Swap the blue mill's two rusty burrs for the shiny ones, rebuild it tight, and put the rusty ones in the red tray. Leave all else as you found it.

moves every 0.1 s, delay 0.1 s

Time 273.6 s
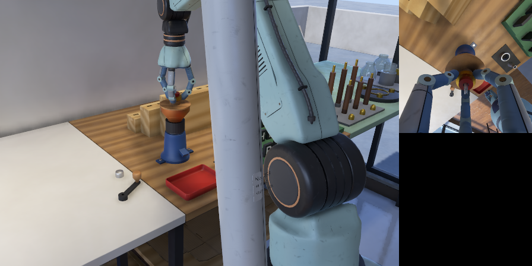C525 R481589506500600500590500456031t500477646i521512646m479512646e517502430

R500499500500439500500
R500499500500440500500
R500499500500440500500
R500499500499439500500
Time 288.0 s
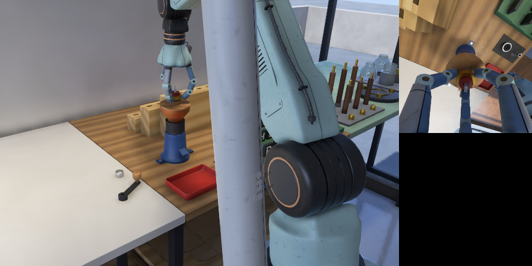C525 R482588506500600500562500422036t500475647i523513647m477513647e517502429

R500500500500475500500t500501500i499500500m505497500
R500500500500456500500t500502499i498499499m502499499
R500500500500444500500t500506497i493495496m507496496
R500500500500441500500t500511496i487491494m512494494
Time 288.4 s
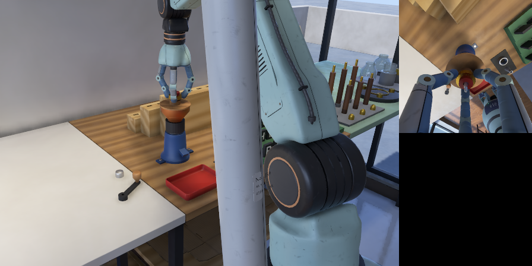C525 R482588506500600500594500467033t500476647i521513647m478512647e517502429

R500500500500440500500t500513495i485490493m515492493
R500500500500440500500
R500499500499439500500
R500499500499440499500m515493493
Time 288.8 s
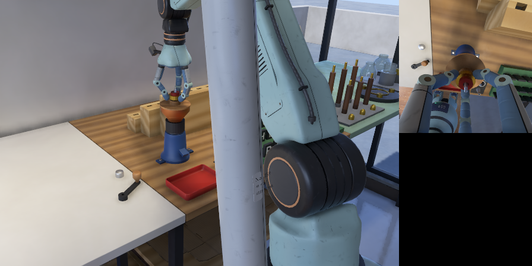C525 R481588506500600500584500554032t500477647i520513646m479512647e517502429

R500500500500441500500
R500500500500440500500
R500499501500439500500
R500499501499439500500i487490493
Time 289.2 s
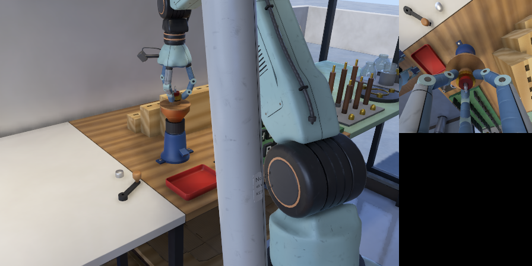C525 R482588505500600500510500599032t500477647i520512646m479512646e517502429

R500500501499441500500
R499500501500440500500
R499499500500439500500
R499499500500440500500
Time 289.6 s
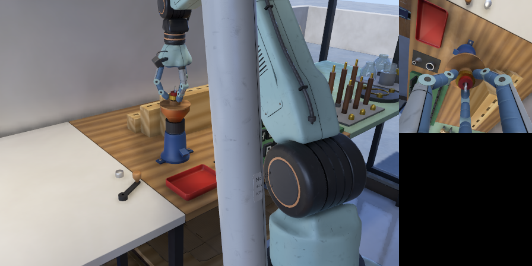C525 R482588505500600500429500570031t500476647i521512646m479512646e517502429

R499500501500440500500
R499499500500439500500
R499499500500441500500
R499499500499439500500
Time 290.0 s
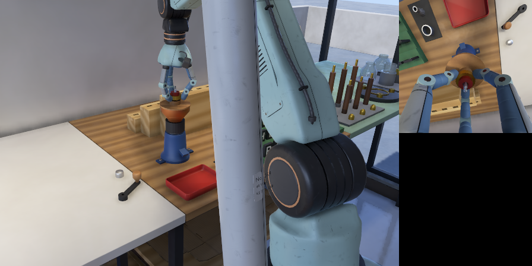C525 R482588506500600500401500489031t500476647i521512646m479512646e517502429

R499499500499440500500
R499500500500440500500
R499499500500440500500
R499499500500440500500
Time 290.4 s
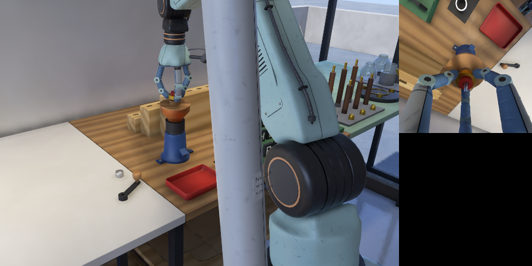C525 R482588506500600500447500415032t500476647i521512646m480512646e517502430

R500499500500439500500
R500499500500443500500
R500499500499464500500
R500499500499488500500
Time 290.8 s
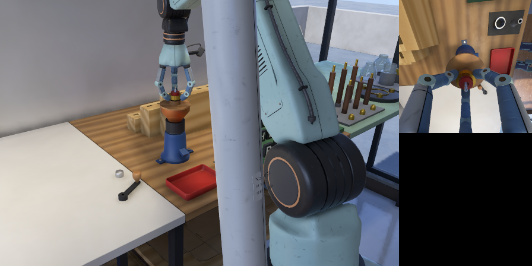C525 R482588506500600500519500402032t500477647i521512646m480512646e517502429

R500500500500498500500
hold
hold
R500499500500501500500t500506498i493495498m507496498
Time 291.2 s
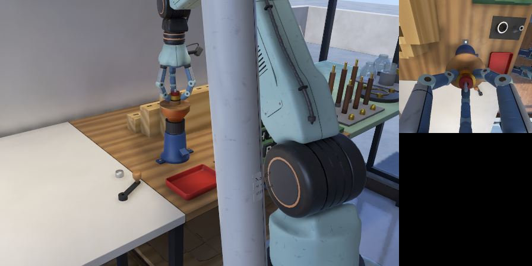C525 R482588506500600500521500402031t500477647i521512646m480512646e517502429

R500499500500506500500t500499500i499500500m501500500
R500500500500525500500t500498500i502501500m498501500
R500500500500546500500t500496500i503502500m496501500
R500500500500556500500t500494500i504503500m494502500
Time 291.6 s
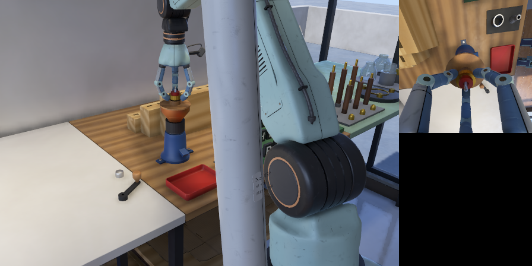C525 R481588506500600500485500401037t500474647i524513647m478514647e517502430

R500500500501560500500
R500500500501560500500m498501500
R500500500500560500500
R500500500500560500500
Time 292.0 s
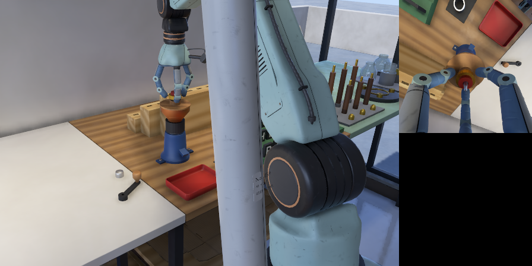C525 R481588506500600500414500449045t500469647i527515647m474515647e517502429

R500500500501561500500i499500500
R500500500501561500500
R500500500500560500500
R500500500500559501500
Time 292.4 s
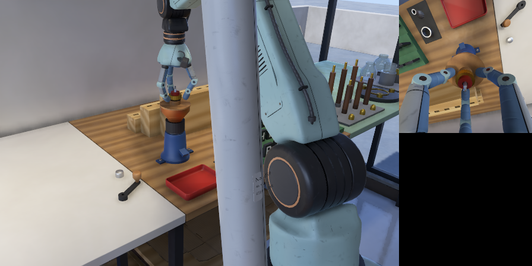C525 R481588506500600500407500537045t500469647i526515647m474515647e517502429

R500500500500559500500
R500500500500561500500
R500500500501560500500
R500500500501560500500
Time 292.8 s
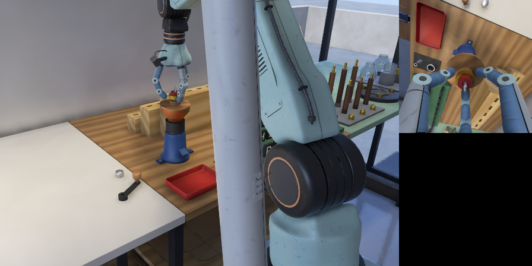C525 R481588506500600500471500596045t500469647i526515647m474515647e517502429

R500500500500560500500
R500500500500560500500
R500500500501561500500
R500500500501561500500
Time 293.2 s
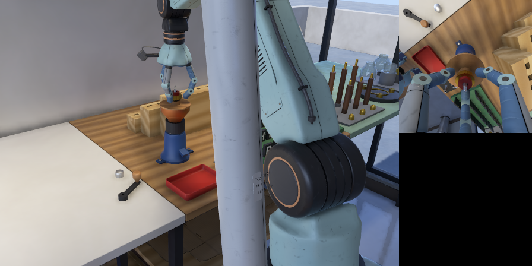C525 R481588506500600500557500582045t500469647i526515647m474515647e517502429

R500500500500560500500
R500500500500559500500
R500500500501560500500
R500500500501560500500
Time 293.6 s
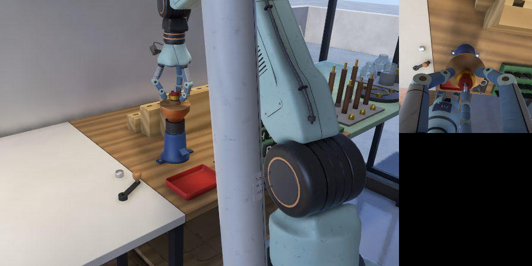C525 R481588506500600500600500507045t500469647i526515647m474515647e517502429

R500500500501560500500
R500500500500560500500
R500500500500556500500
R500500500500535500500
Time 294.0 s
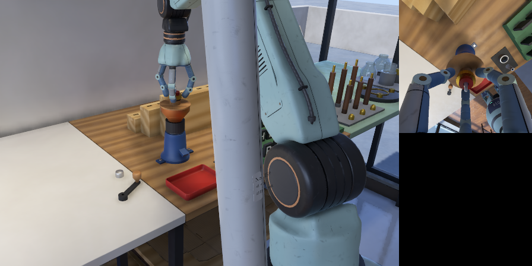C525 R481588506500600500569500428045t500469647i526515647m474515647e517502430

hold
R500500500500502500500
hold
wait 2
R500500500500499500500t500506500i495497500m504497500
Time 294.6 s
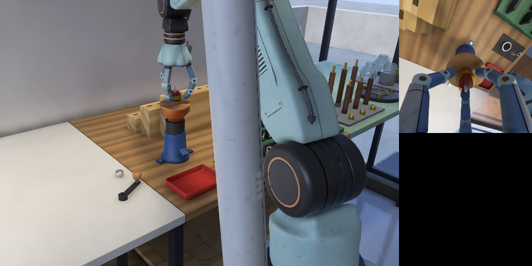C525 R481588506500600500561500421045t500469647i526515647m474515647e517502430

R500500500500498500500
R500500500500497500500t500506500i494497500m504497500
R500500500500493500500t500506500i494497500m505498500
R500500500500476500500t500506500i499499499m505498500
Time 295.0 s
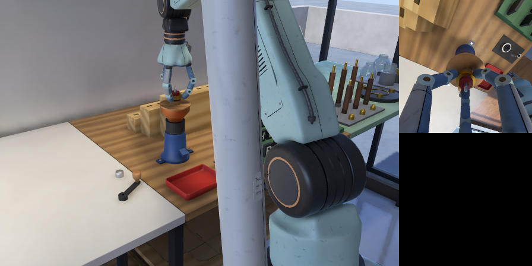C525 R482588506500600500565500424034t500476647i522513648m478512647e517502430

R500500500500456500500t500504498i495496497m504498498
R500501499500445500500t500507496i490493494m509495495
R500500500500441500500t500510495i485490493m514493493
R500500500500440500500t500512495i485490493m514493494
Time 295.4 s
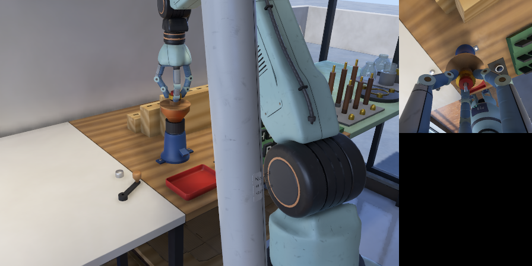C525 R482588506500600500599500488032t500477647i521512647m478512646e517502429

R500500500499439500500
R500499500499441500500
R500500500500439500500m514493494
R500500500500440500500
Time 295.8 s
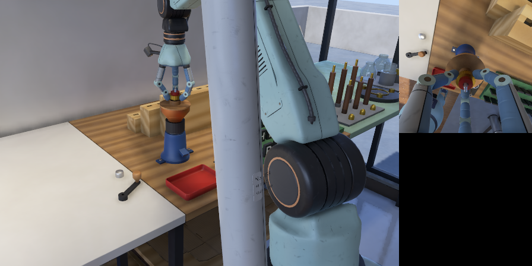C525 R481588506500600500571500571031t500477647i520512646m478511646e517502429

R500500500500439500500
R500500500499440500500
R500500500499439500500
R500500501500440500500
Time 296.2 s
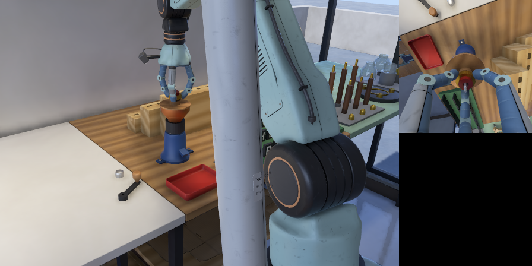C525 R481588505500600500489500599031t500477647i520512646m478511646e517502429

R500500501500439500500
R500500501500441500500
R500500501500441500500
R499500500500439500500
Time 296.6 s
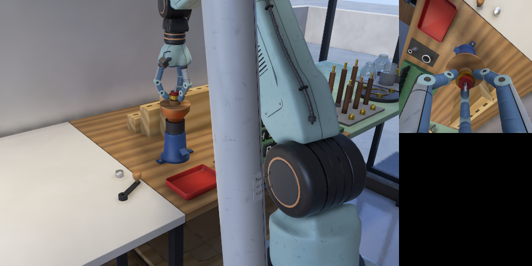C525 R482588506500600500416499554031t500476647i520512646m479511646e517502429

R499500500500439499500
R499500501500440499500
R499500501499440500500
R499500501499439500500
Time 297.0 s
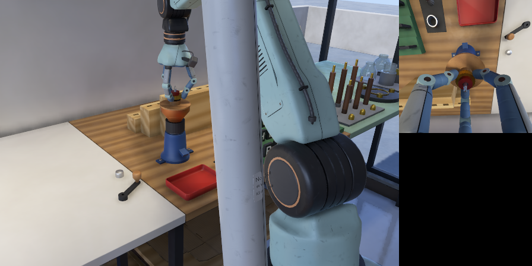C525 R482588506500600500406500467031t500476647i521512647m479511646e517502429

R499500500500440500500
R499500500500439500500
R499500500500439500500
R499500500500440500500
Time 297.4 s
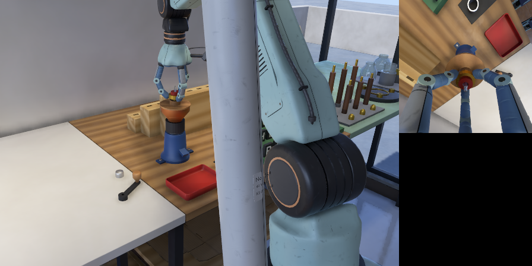C525 R482588506500600500467500406031t500476647i521512647m479511646e517502429

R499500500500444500500
R499500500500465500500
R499500500500487500500
hold
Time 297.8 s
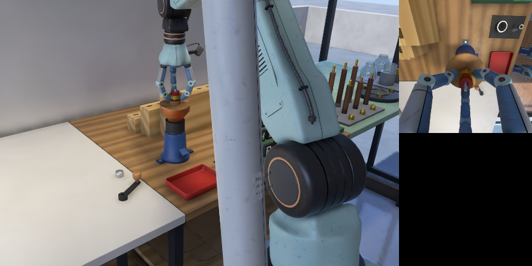C525 R482588506500600500520500402031t500477647i521512647m479512646e517502429

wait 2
R499500500500501500500t500506498i493495497m507497497
R499500500500506500500t500499500i499500500m501500500
R500500500500526500500t500498500i502501500m498501500
R500500500500546500500t500496500i503502500m496501500
